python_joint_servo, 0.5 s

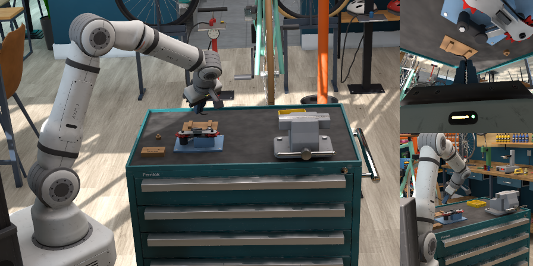R joints 10 18 102 43 58 -116, 603 38 97, 23 55 -81, -97 17 -16, 3. Torso joints 454. Base. Camera -640 -1465 856, 58 71 -40, 75 -66 -6
arm.servo_j([0.169, 0.316, 1.789, 0.747, 1.014, -2.019])
arm.gripper.move(0.003)
torso.move(0.454)
base.move(0.000, 0.000, 0.000)

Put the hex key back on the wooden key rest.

arm.servo_j([0.078, 0.340, 1.740, 0.623, 0.881, -2.527])
arm.gripper.move(0.000)
